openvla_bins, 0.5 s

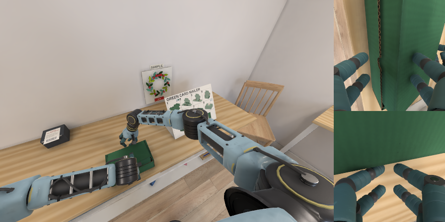R -244 194 685, -39 74 55, -83 -2 -56, 12, tips 19 -14 131, 19 14 131, -19 14 131, -19 -14 131. L -174 279 547, -22 41 89, -40 -87 30, 61, tips 19 40 131, 19 -38 131, -19 -39 131, -19 42 130. Base. Camera 1461, 0 -77 -64

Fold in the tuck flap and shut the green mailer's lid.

128 128 128 128 128 128 27 128 128 128 128 128 128 128 128 128 128 128 128 129 142 135 116 131 124 87 128 122 127 128 134 127 128 134 128 128 119 127 128 128 128
